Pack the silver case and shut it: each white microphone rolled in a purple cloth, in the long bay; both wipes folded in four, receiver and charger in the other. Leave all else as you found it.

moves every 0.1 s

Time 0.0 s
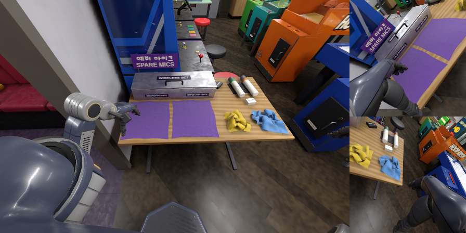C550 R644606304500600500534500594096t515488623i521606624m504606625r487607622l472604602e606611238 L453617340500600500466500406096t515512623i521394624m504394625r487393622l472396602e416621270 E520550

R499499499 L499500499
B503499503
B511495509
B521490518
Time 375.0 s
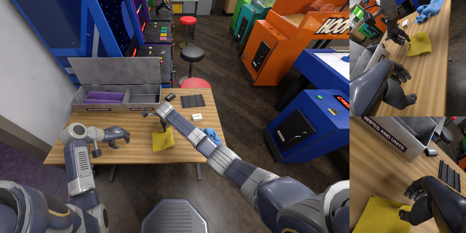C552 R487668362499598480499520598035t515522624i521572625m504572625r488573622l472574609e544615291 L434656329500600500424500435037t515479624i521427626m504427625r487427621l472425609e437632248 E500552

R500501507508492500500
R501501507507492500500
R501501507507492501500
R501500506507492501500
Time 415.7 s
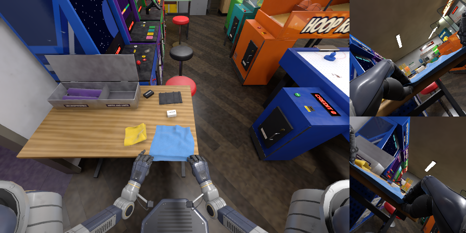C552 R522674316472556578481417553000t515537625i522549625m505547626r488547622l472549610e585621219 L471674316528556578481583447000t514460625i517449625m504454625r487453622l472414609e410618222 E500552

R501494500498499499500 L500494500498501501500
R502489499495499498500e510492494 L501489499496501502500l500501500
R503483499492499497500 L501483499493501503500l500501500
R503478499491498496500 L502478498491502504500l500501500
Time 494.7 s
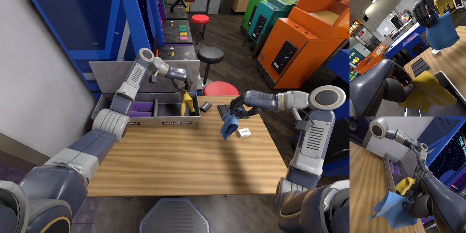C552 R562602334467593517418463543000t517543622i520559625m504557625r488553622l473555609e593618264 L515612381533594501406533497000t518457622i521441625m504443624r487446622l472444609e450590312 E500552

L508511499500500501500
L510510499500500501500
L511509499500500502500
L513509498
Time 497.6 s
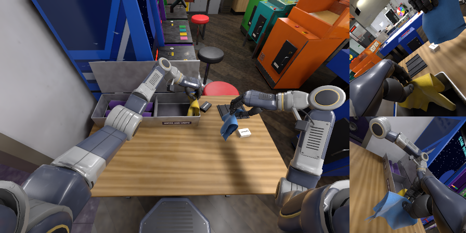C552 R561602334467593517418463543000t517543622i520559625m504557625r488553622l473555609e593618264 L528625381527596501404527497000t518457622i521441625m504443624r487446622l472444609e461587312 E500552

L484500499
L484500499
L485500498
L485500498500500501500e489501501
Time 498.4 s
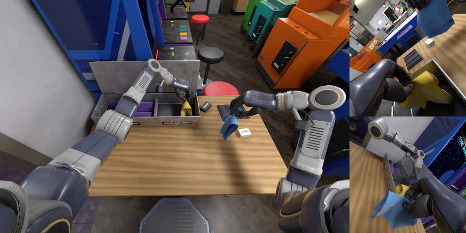C552 R562602334467593517418463543000t517543622i520559625m504557625r488553622l473555609e593618264 L515627381525597501403525497000t518457622i521441625m504443624r487446622l472444609e452591311 E500552

L487506498500500501500
L488507498500500502500
L488509499
L488510499500500501500
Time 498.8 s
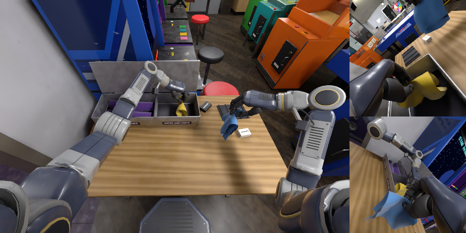C552 R562602334467593517418463543000t517543622i520559625m504557625r488553622l473555609e593618264 L510631381523597500403523497000t518457622i521441625m504443624r487446622l472444609e450592311 E500552

L489510498500500501500
L490510498500501502500
L489511498
L489510499500500502500
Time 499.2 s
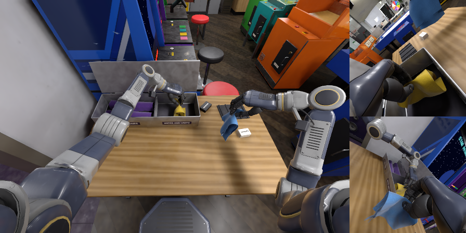C552 R561602334467593517418463543000t517543622i520559625m504557625r488553622l473555609e593618264 L506636380521598500402521498000t518457622i521441625m504443624r487446622l472444609e449593310 E500552

L489510499
L490510498501500501500
L491509498501500501500
L492507499500500502500
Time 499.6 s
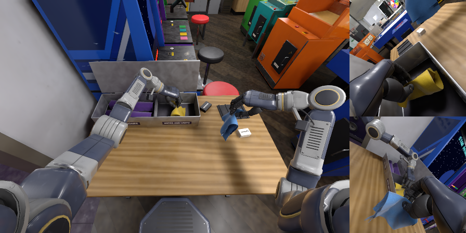C552 R562602334467593517418463543000t517543622i520559625m504557625r488553622l473555609e593618264 L502641381518598501402518498000t518457622i521441625m504443624r487446622l472444609e447595309 E500552

L494505499
L496503498
L497502498
hold
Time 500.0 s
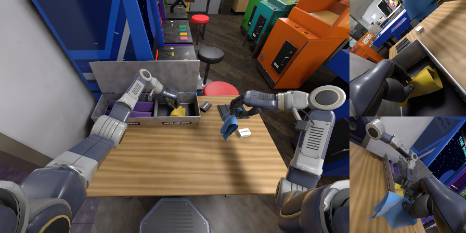C552 R562602334467593517418463543000t517543622i520559625m504557625r488553622l473555609e593618264 L500642380517598500402517498000t518457622i521441625m504443624r487446622l472444609e447595309 E500552

hold
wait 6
L497500499
L495502499500500501500
L493504498500499501500
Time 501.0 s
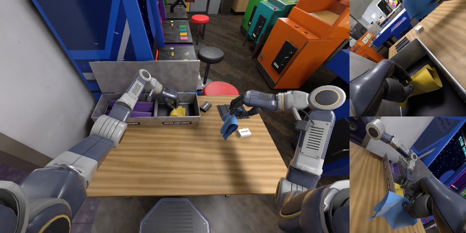C552 R562602334467593517418463543000t517543622i520559625m504557625r488553622l473555609e593618264 L499643381517599500401517498000t518457622i521441625m504443624r487446622l472444609e447595309 E500552

L492505498500499501500
L491506498500499502500
L491506498
L491506498500499502500
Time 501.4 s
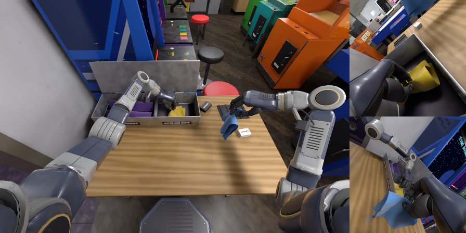C552 R562602334467593517418463543000t517543622i520559625m504557625r488553622l473555609e593618264 L495646380514599500401514496000t518457622i521441625m504443624r487446622l472444609e445596308 E500552

L492507499
L492507499500499501500
L492507499500499502500
L493506499
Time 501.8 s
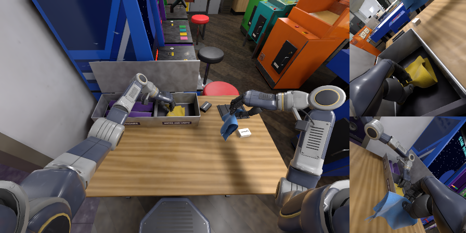C552 R562602334467593517418463543000t517543622i520559625m504557625r488553622l473555609e593618264 L492650381512599500401512495000t518457622i521441625m504443624r487446622l472444609e444597308 E500552

L494505498
L495504498500500501500
L497503498
hold
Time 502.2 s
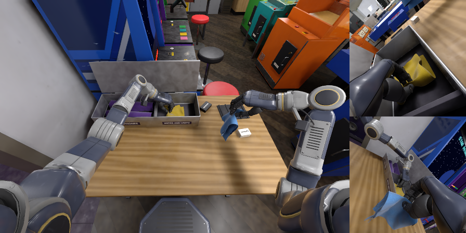C552 R562602334467593517418463543000t517543622i520559625m504557625r488553622l473555609e593618264 L491651380511599500401511494000t518457622i521441625m504443624r487446622l472444609e444597308 E500552

hold
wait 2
L499501499
L499503499
L500503498
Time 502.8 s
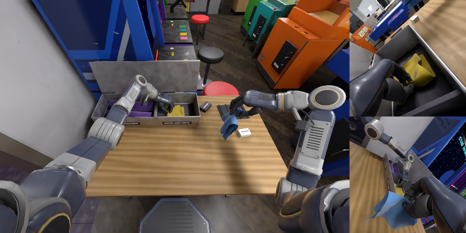C552 R562602334467593517418463543000t517543622i520559625m504557625r488553622l473555609e593618264 L491652381511599500401511495000t518457622i521441625m504443624r487446622l472444609e444597308 E500552

L500503498
hold
L500500499501499500500
hold
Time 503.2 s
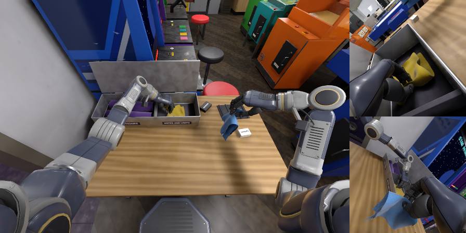C552 R562602334467593517418463543000t517543622i520559625m504557625r488553622l473555609e593618264 L491653381511599501401511494000t518457622i521441625m504443624r487446622l472444609e444597308 E500552

hold
hold
L500499498i499513496
L501499498t499492497i499507498m500499500r500496500l500496500
L502499499t497508501i500497500m500492501r501492500l500491500
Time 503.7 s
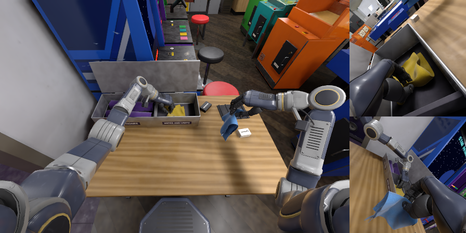C552 R562602334467593517418463543000t517543622i520559625m504557625r488553622l473555609e593618264 L491653380511599501401511494001t518457622i521441625m504442624r487444622l472442609e444598307 E500552

L502500499t497518502i500489500m500487501r501487500l499486500
L502499498t497520502i500488500m500489501r501491499l501487500
L502499498r500491500
L502499498t500505501i500497500
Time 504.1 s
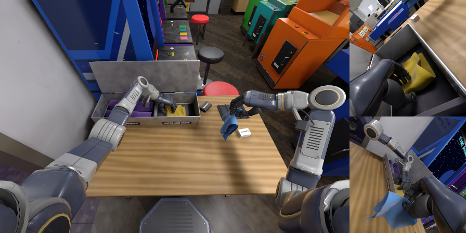C552 R562602334467593517418463543000t517543622i520559625m504557625r488553622l473555609e593618264 L493653380511599501401511494032t515477624i521429625m504430625r488432622l473428609e445598308 E500552

L502499499
L502500499
hold
L501499498
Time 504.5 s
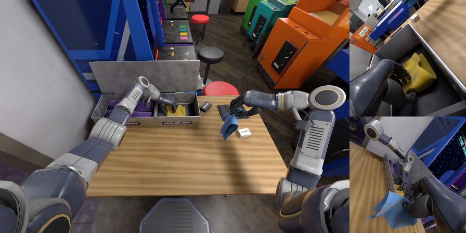C552 R562602334467593517418463543000t517543622i520559625m504557625r488553622l473555609e593618264 L493654381511599501401511494032t515477625i521429625m504430625r488430622l473427609e446597308 E500552

hold
hold
hold
L501499498
L503499499
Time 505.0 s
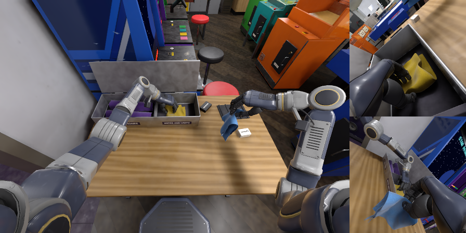C552 R562602334467593517418463543000t517543622i520559625m504557625r488553622l473555609e593618264 L494653380511599501401511494032t515477625i521429625m504430625r488430622l473427609e446597308 E500552

L505499499
L506499499
L507499499
L507499499
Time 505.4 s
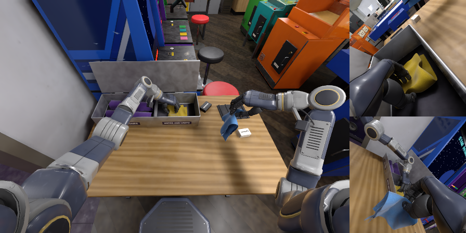C552 R562602334467593517418463543000t517543622i520559625m504557625r488553622l473555609e593618264 L497654381511599501401511494032t515477625i521429625m504430625r488430622l473427609e448597308 E500552

L507499498
L508499498500499499500
L508499499
L507499499
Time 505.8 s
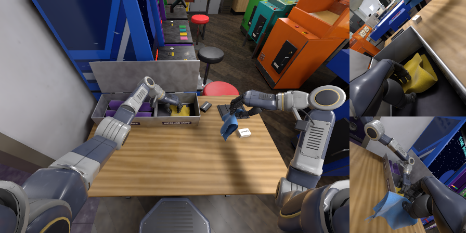C552 R562602334467593517418463543000t517543622i520559625m504557625r488553622l473555609e593618264 L501654381511599501401511493032t515477625i521429625m504430625r488430622l473427609e450596308 E500552

L507499499
L507499498
L507499498
L507500498
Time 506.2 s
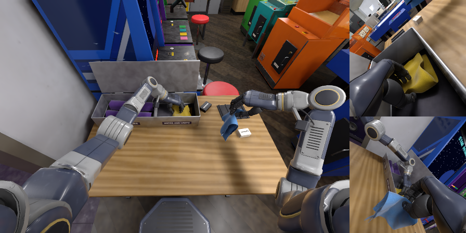C552 R562602334467593517418463543000t517543622i520559625m504557625r488553622l473555609e593618264 L504654381511599501401511493032t515477625i521429625m504430625r488430622l473427609e452596309 E500552

L506499499500499499500
L505499499
L504499499
L502499498
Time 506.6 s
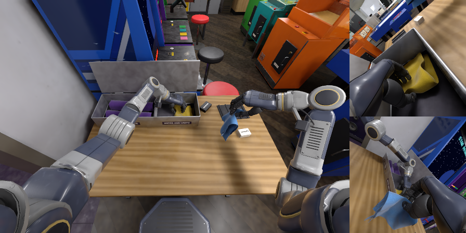C552 R562602334467593517418463543000t517543622i520559625m504557625r488553622l473555609e593618264 L507654381512599501401512492032t515477625i521429625m504430625r488430622l473427609e453595309 E500552

L500499498
L499499498
hold
hold
L499494498
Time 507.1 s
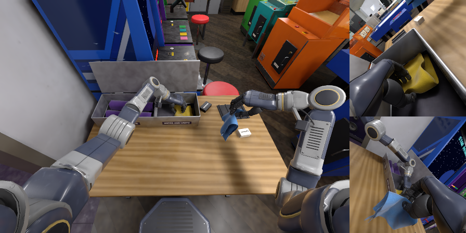C552 R562602334467593517418463543000t517543622i520559625m504557625r488553622l473555609e593618264 L507653381512599501401512492032t515477625i521429625m504430625r488430622l473427609e453595309 E500552

L499488498
L498483498500500499500
L497479498500500498500
L496477498500499498500
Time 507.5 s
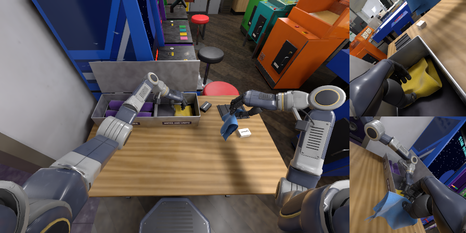C552 R562602334467593517418463543000t517543622i520559625m504557625r488553622l473555609e593618264 L507646381514599501401514492032t515477625i521429625m504430625r488430622l473427609e451596309 E500552

L495477498500499498500e489500500
L494477498500498497500
L494476498501497497500
L493477497501497497500
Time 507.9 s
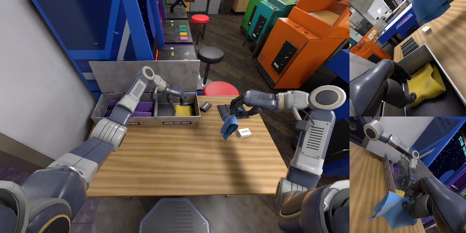C552 R562602334467593517418463543000t517543622i520559625m504557625r488553622l473555609e594618264 L505637381517599502402517489032t515477625i521429625m504430625r488430622l473427609e446598308 E500552

L491478497500497497500
L491478497500497497500
L490479496500497497500
L490481496500498497500
